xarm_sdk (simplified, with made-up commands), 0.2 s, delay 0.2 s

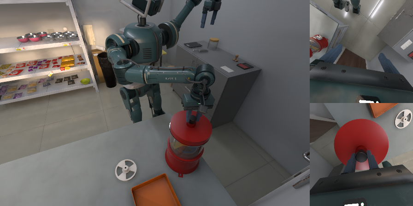R 596 -242 328, 0 0 -100, -63 -78 0, 32. L 318 269 567, 0 0 -100, 0 100 0, 110. Base. Camera 763 -653 775, -52 54 -66, 72 70 1
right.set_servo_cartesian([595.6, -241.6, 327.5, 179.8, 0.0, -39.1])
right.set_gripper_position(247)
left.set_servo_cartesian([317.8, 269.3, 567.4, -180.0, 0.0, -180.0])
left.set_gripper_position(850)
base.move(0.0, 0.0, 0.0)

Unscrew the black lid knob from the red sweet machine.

right.set_servo_cartesian([595.6, -241.6, 327.5, 179.8, 0.0, 5.3])
right.set_gripper_position(0)
left.set_servo_cartesian([317.4, 269.5, 567.5, -180.0, 0.0, -180.0])
base.move(-0.2, -0.2, 0.0)
